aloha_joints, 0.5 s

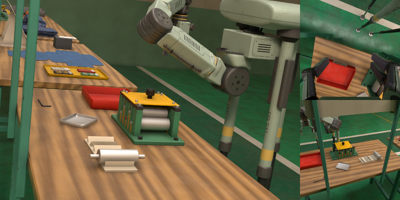R joints -4 114 52 124 48 104 32, 332 -273 214, 0 0 -100, -25 97 0, 109. Torso joints 618. Base. Camera 1210 1563 474, -39 -90 -22, -92 37 13
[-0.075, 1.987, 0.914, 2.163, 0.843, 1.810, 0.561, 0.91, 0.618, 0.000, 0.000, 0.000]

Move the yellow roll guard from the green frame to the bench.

[-0.474, 1.976, 0.825, 2.263, 0.768, 1.801, 0.168, 0.43, 0.618, 0.000, 0.000, 0.000]
